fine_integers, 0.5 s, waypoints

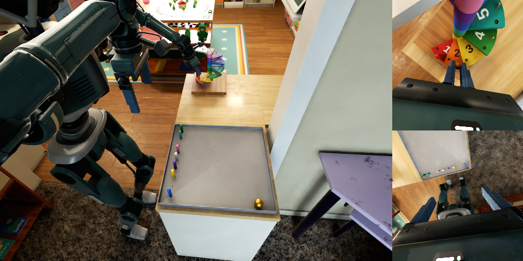R 332 -120 469, 0 0 -100, 0 -100 0, 110. L 408 533 123, 32 19 -93, 50 -86 0, 12. Base. Camera 531 -546 801, -10 67 -74, 99 10 -4
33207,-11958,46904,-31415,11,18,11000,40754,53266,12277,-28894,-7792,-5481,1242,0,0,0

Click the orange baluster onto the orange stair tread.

33179,-12015,46924,-31413,6,7,11000,40825,53275,11375,-28883,-7791,-5495,0,-5,-12,0
